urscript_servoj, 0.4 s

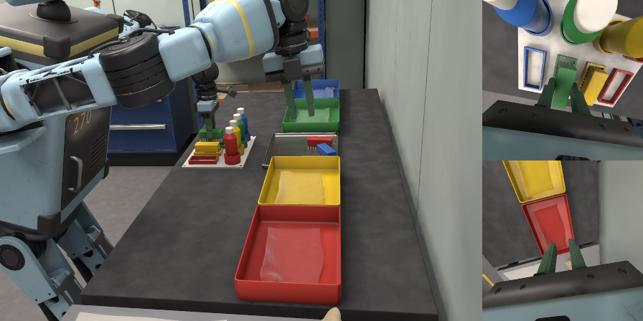R joints 117 17 -85 64 -90 97 -40, 604 -116 319, 13 -1 -99, 99 -4 13, 24. L joints 68 98 -80 124 77 -64 27, 276 479 63, 0 1 -100, -4 -100 -1, 29. Torso joints 477. Base. Camera 632 -1043 618, -16 91 -39, 99 13 -8
servoj([2.0468, 0.2935, -1.4826, 1.1254, -1.5761, 1.6932, -0.6989]) # right
rq_move(200) # right
servoj([1.1800, 1.7099, -1.3906, 2.1636, 1.3475, -1.1204, 0.4724]) # left
rq_move(187) # left
set_torso([0.477])
set_base([0.000, 0.000, 0.0000])

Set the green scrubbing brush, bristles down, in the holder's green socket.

servoj([1.1672, 1.6999, -1.4015, 2.1545, 1.3314, -1.1017, 0.4714]) # left
rq_move(201) # left
